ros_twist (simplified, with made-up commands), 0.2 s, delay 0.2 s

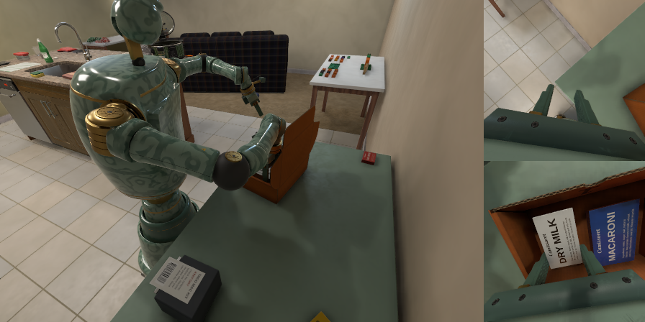R 495 -63 59, 0 -1 -100, 61 80 -1, 57. L 471 351 132, 41 9 -91, 19 -98 -1, 40. Base. Camera 422 -737 638, -4 80 -60, 100 2 -5

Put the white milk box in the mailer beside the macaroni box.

right_twist: {linear: {x: -0.003, y: -0.001, z: -0.023}, angular: {x: -0.01, y: 0.02, z: 0.04}}
right_gripper: {position: 0.069}
left_twist: {linear: {x: 0.000, y: 0.000, z: 0.000}, angular: {x: 0.00, y: 0.00, z: 0.00}}
left_gripper: {position: 0.040}
cmd_vel: {linear: {x: 0.000, y: 0.000}, angular: {z: 0.00}}
